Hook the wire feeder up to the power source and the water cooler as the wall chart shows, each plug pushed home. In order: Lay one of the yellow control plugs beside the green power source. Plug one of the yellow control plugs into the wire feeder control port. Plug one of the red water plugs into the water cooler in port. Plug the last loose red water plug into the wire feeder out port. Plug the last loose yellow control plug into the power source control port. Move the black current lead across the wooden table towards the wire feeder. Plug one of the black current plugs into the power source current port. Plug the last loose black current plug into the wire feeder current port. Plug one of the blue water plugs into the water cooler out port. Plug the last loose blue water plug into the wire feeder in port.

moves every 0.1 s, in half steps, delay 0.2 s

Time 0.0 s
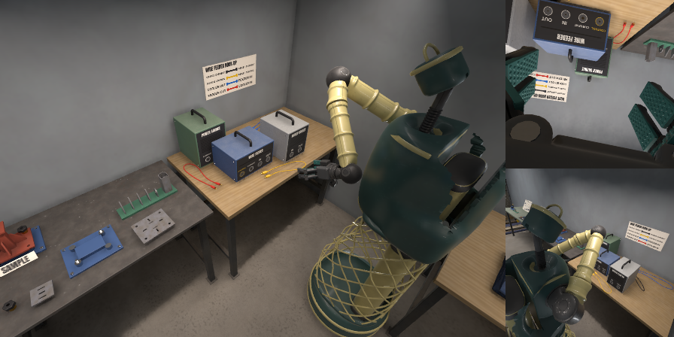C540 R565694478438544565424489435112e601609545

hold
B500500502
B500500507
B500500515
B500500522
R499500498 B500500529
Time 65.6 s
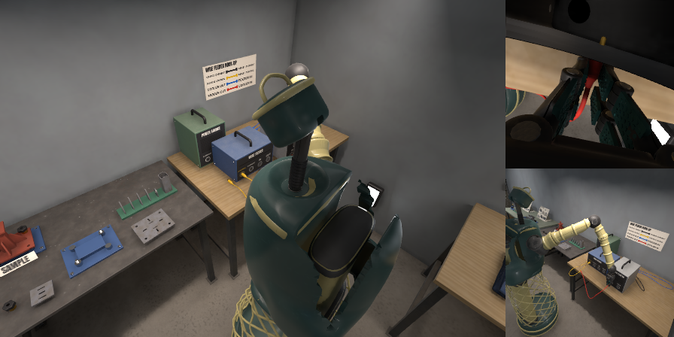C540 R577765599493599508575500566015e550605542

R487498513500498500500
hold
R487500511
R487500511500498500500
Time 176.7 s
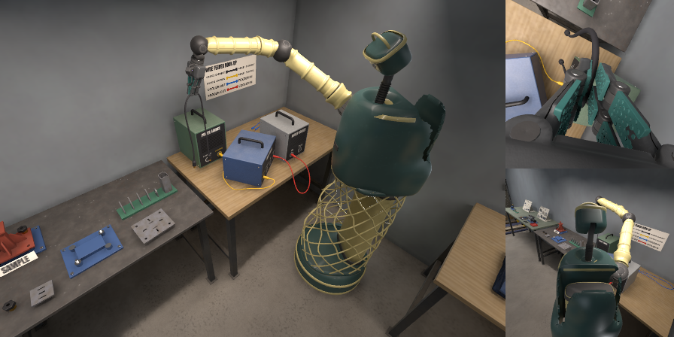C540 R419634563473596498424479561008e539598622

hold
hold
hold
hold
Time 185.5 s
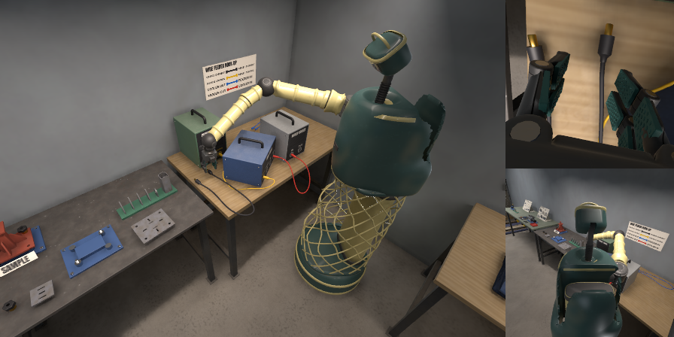C540 R430758557489598516584501554058e520647616

R491524516
R497506503
hold
hold
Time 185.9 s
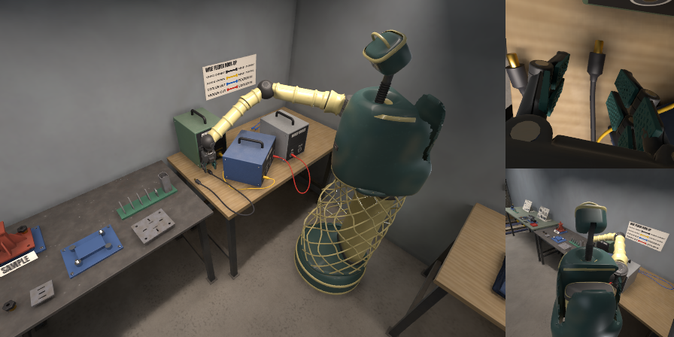C540 R428764564491598515585500553058e520652619

hold
hold
R499500498
R497500499
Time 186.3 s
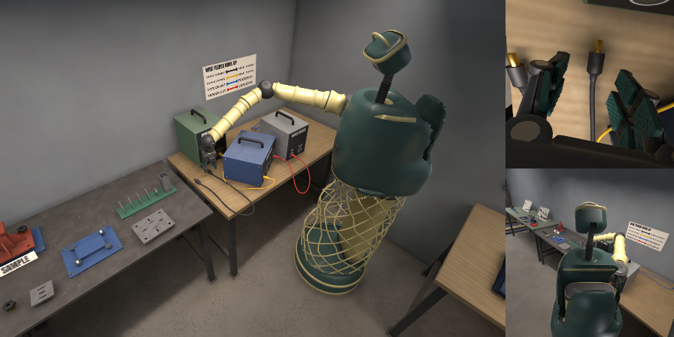C540 R428764564490598516585500553058e520652619

hold
hold
hold
R510524505501504502487
R516548509503510501500e498524501
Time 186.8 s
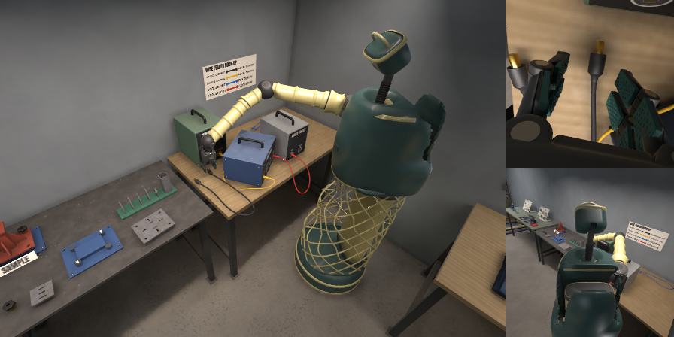C540 R427764564490598516585500553058e520653619

R513554508503508501500e497528497
R506546504501504502500e496524495
R504532501500502500500e499518496
R504520499e499514496
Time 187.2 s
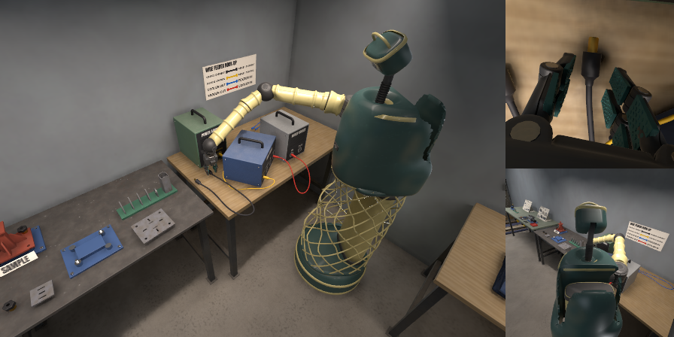C540 R430772565490598517587500549045e519656618

R501510497
hold
R498502501500500500460
R500502500500500500490
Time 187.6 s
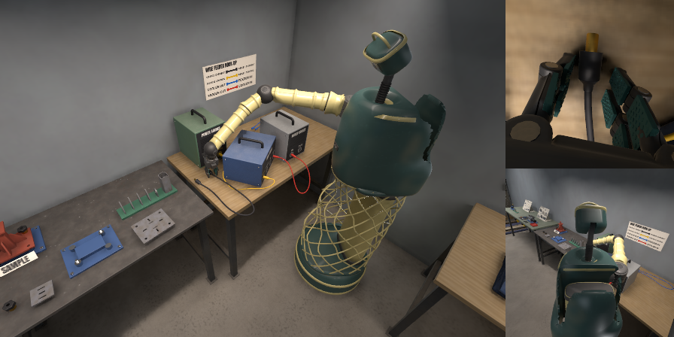C540 R430777565490598517587500548045e519659617

R500502500501500502490
R500502500503500501473
hold
R498504501500500500500
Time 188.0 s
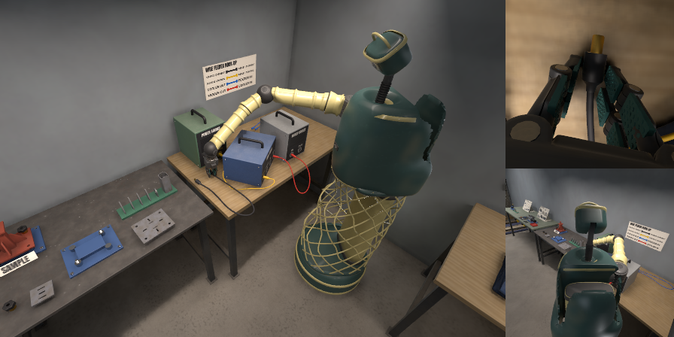C540 R430777565490598517587500549031e519659617

hold
hold
hold
hold
